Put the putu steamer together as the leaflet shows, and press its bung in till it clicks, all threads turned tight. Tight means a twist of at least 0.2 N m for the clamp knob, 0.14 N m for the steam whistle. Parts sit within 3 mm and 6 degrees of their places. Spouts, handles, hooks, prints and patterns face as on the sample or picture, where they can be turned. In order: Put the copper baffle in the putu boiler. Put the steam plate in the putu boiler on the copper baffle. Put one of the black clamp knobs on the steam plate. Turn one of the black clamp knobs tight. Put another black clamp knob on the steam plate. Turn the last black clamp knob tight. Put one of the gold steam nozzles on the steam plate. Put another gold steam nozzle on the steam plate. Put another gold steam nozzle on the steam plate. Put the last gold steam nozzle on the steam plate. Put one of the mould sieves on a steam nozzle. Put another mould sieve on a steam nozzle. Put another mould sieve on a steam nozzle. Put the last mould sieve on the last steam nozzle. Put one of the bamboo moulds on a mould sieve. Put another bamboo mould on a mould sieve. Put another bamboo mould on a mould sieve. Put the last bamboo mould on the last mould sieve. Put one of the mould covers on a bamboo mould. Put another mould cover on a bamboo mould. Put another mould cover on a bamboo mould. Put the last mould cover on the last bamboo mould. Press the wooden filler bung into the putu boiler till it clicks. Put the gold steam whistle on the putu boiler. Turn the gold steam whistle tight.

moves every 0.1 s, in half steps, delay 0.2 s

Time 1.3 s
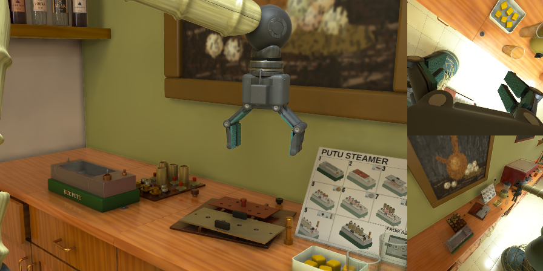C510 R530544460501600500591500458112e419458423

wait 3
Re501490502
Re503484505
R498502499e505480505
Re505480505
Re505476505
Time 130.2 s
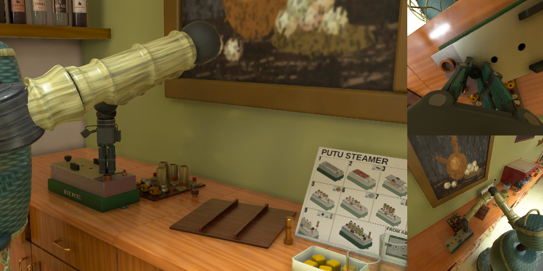C510 R416598629500600500503500600022e496492554

R498500501500602500500e484472504
R498500501500604500500e482472505
R498500501498604499500e479470507
R498500501498602499500e477468508
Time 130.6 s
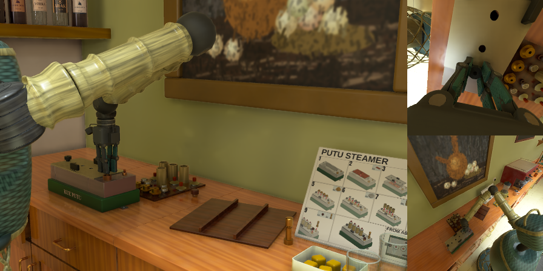C510 R416598628500600500573500569022e493486555

R498500501500602500500e478466506
R498500501500598500500e476468506
R498500501500574500500
R498498501500550500500e487482503
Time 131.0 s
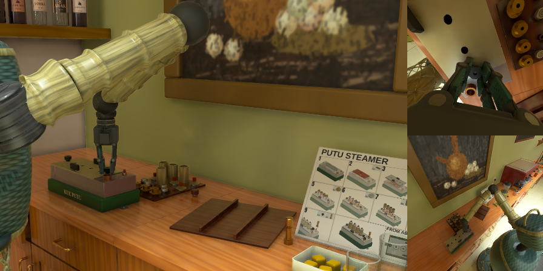C510 R416598628500600500600500498022e489479556

R498498501500536500500
R498498501500534500500
R498498501500534500500e489488503
R498498501500538500500
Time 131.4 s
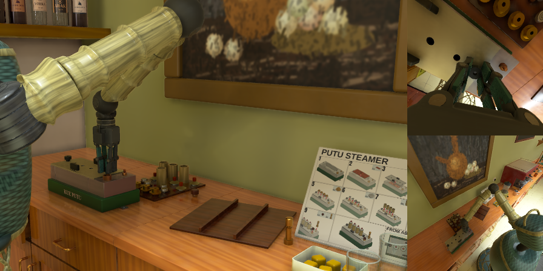C510 R416598628500600500590500455022e485474557

R498498501498562499500e479478507
R498498501498584499500
R498498501500578500500e469468508
R498498501501558498500
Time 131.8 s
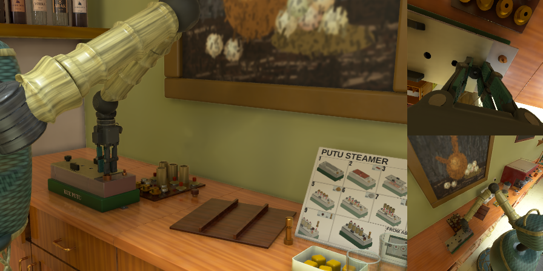C510 R416598628500600500569500428022e482470557

R498498501500532500500
hold
hold
R500500500500500500500
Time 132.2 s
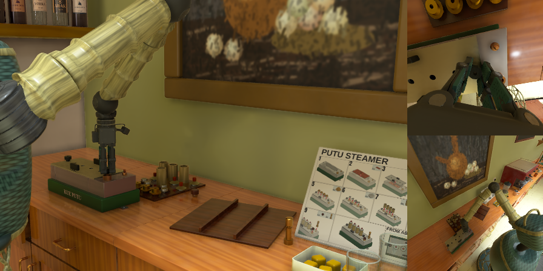C510 R416598629500600500531500405022e476464558

hold
hold
hold
R498500501500476500514
R498498501500452500500e519522497
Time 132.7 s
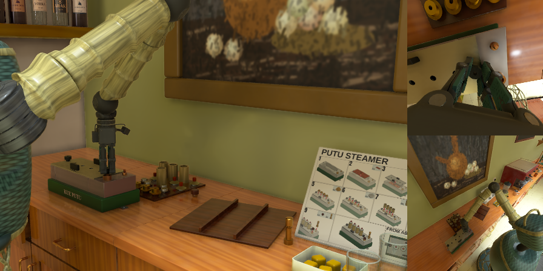C510 R416598629500600500530500405022e476464558

R498498501500428500500
R500500500500408500500e535540493
R501502498500398500500e540546492
R500500500500396500500e535542493
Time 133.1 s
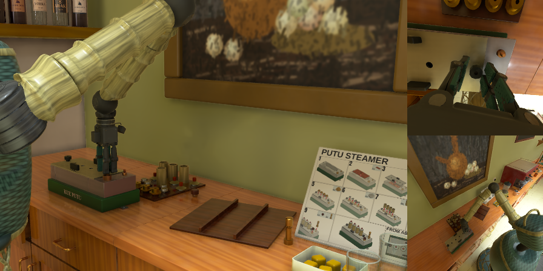C510 R415598629500600500566500425036e480468558

R500500500500398500500
R500500500500398500500e526536495
R499498502502396501500e527538493
R500500500500396500500e524536494
